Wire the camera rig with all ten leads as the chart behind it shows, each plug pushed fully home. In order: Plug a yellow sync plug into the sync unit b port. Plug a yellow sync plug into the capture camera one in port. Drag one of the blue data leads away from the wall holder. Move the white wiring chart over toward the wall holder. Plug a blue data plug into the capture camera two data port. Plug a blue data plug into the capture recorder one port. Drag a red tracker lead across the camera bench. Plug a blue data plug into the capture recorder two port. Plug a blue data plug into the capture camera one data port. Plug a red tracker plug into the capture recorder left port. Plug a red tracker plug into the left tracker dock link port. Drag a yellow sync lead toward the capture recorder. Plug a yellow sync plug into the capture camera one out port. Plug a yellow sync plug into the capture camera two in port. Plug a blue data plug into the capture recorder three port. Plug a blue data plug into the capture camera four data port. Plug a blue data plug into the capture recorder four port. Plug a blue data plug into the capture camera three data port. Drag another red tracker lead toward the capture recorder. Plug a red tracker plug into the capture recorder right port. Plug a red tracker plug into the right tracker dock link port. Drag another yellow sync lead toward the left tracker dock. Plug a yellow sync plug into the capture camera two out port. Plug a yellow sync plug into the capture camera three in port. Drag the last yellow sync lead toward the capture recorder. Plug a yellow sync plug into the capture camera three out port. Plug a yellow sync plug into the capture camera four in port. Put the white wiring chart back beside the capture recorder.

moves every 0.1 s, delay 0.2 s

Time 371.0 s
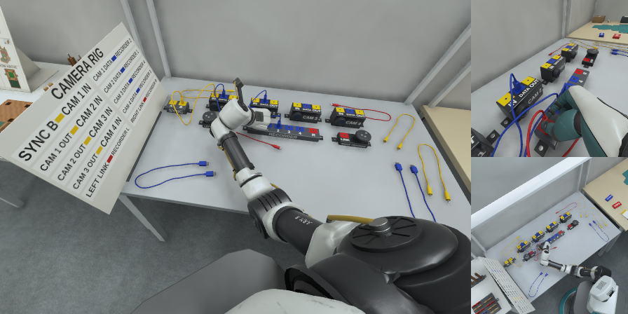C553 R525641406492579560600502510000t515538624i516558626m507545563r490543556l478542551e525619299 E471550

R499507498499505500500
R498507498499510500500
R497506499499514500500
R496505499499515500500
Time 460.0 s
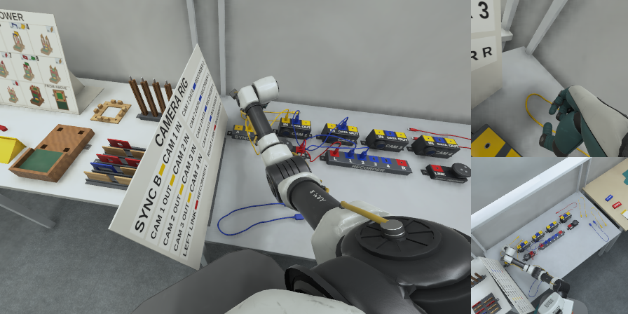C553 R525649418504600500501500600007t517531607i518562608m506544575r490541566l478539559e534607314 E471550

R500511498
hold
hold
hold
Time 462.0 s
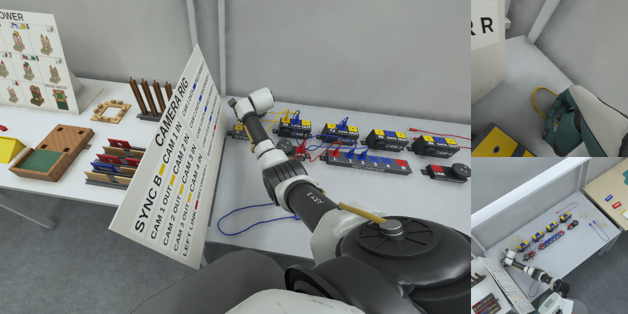C553 R525656418503600499506500600000t518538605i519552607m507544569r490540560l479539555e533607314 E471550

R499497499m500500497r500501498l500501498
R499495499m500500497
R499492499l500501499
R500490499t499510495m500501498r499501499l500501499
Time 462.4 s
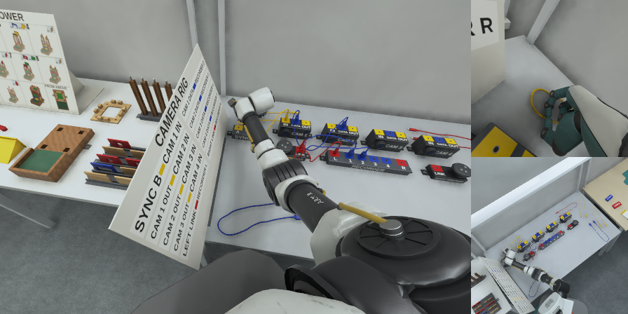C553 R525656418503600499506500600000t520538606i525550607m507544565r490540558l479540552e533607314 E471550

R500488499
R500486499r500501499l500501499
R500487499r500502499
R500491499
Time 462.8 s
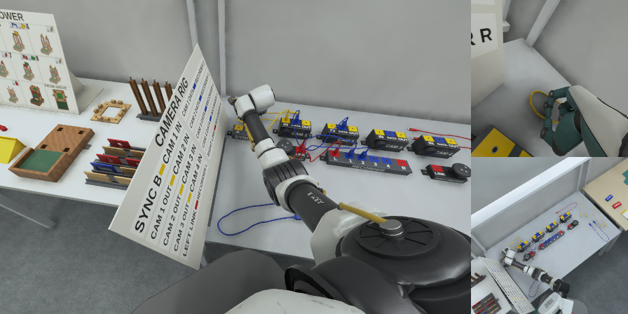C553 R525652418503600499506500600000t520538606i525550608m507545563r490541557l478541551e533607314 E471550

hold
hold
hold
R500484499500500501500t499512493i497492494
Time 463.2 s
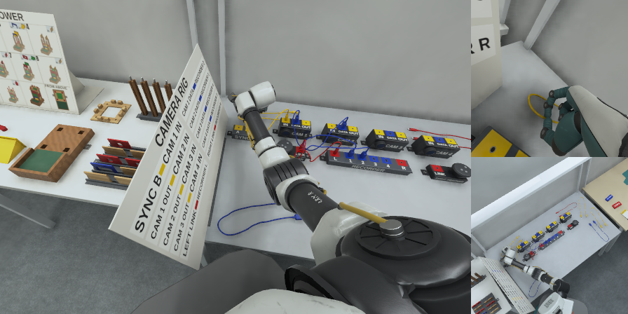C553 R525651418503600499506500600000t520538606i525550608m507545563r490543556l478542551e534607314 E471550

R501470499499499501500t499517490i497488492
R505457500498499501500t501517489i500486489
R508455499498500501500t503517489i504484488
R513450501499500501500t503517489
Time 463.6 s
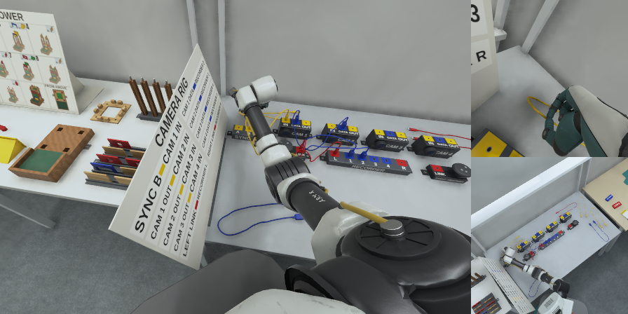C553 R526642418502600498505502600000t517539607i519552608m507545563r490543556l478542551e535606315 E471550

R516446501500500501500i504484488
R517443502501499501500
R517442501502499501500
R517443500503499500500
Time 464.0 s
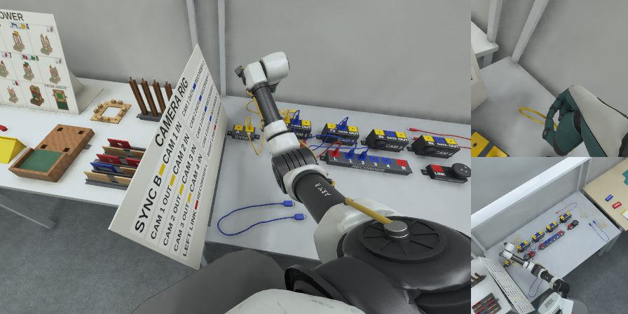C553 R531626418501600498505502600000t517539607i519552608m507545563r490543556l478542551e538602319 E471550

R519444499503499500500
R521448498503499500500
R523450497504499499500
R526451496504500499500
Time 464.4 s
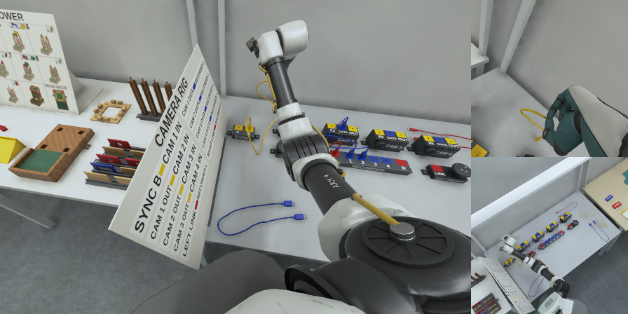C553 R539602419501600502504498600000t517539607i519552608m507545563r490543556l478542551e545593324 E471550

R527449495505500499500
R528448495505500499500
R527448495506500499500
R525449495507500499500
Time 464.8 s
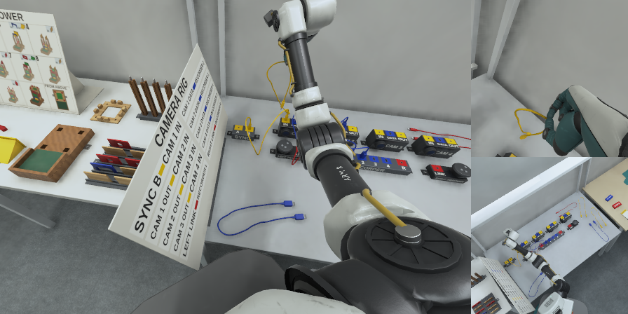C553 R549584418502600508503492600000t517539607i519552608m507545563r490543556l478542551e552587327 E471550

R523450494508500499500
R521449493508500499500
R520447492509499500500
R519445490510499500500
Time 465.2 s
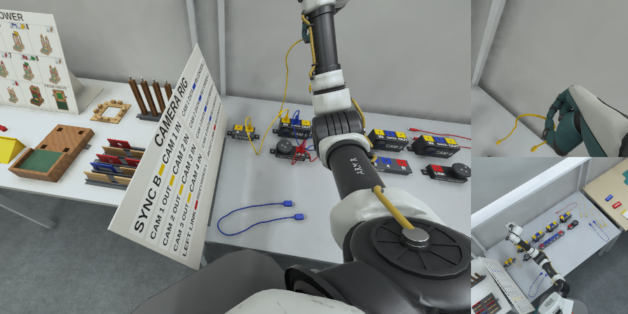C553 R558565417503598518503482598000t517539607i519551608m507545563r490543556l478542551e558579328 E471550

R517445487511498500500
R512449485510498500500
R506455483508497500500
R501462483506497500500
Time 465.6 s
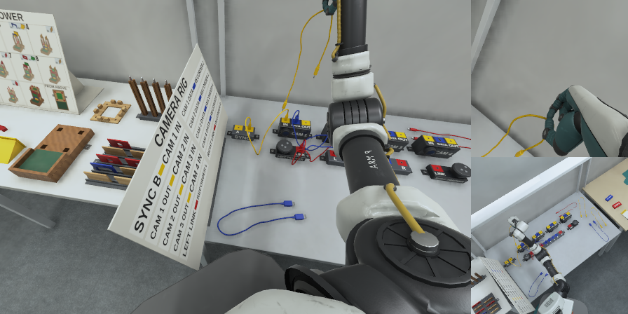C553 R565545413503595531501469595000t517539607i519551608m507545563r490543556l478542551e564572329 E471550

R498468483505497500500
R497475484504498500500
R497480486503498499500
R498487491
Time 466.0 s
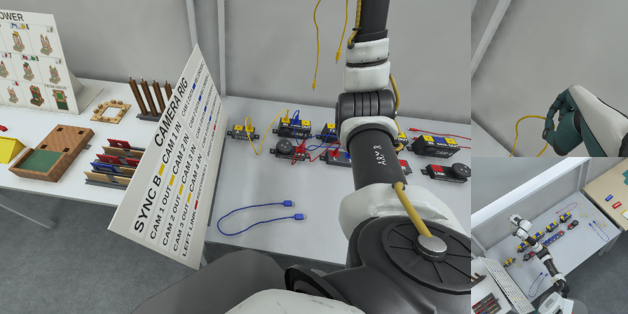C553 R565533408502593538498462593000t517539607i519551608m507545563r490543556l478542551e566567330 E471550

hold
hold
hold
hold
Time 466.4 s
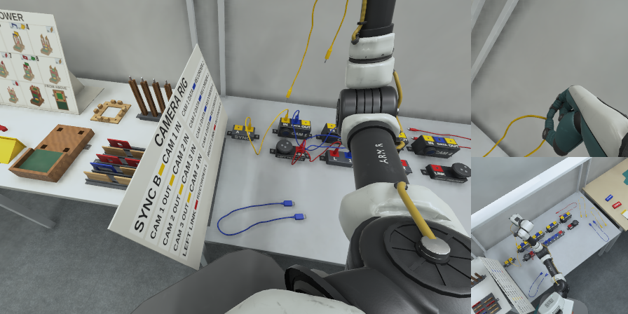C553 R565530406502592539496461592000t517539607i519551608m507545563r490543556l478542551e566566330 E471550

hold
hold
hold
hold
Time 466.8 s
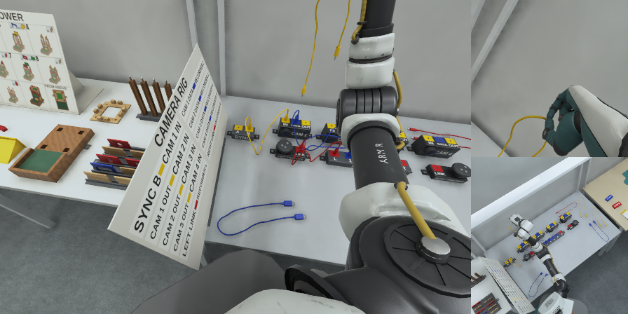C553 R565530406502592539496461592000t517539607i519551608m507545563r490543556l478542551e565566330 E471550

hold
hold
hold
B498500499
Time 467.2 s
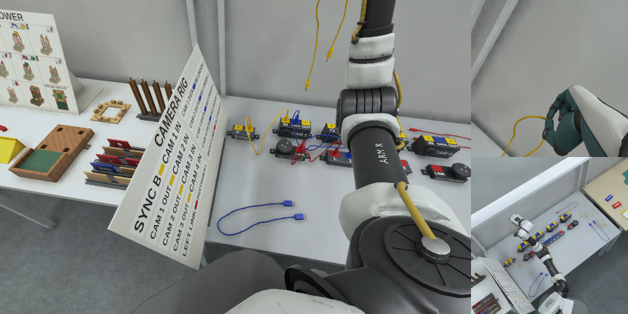C553 R565530406502592539496461592000t517539607i519551608m507545563r490543556l478542551e566566330 E471550

B490500492
B476500481
B462499469
B449499460
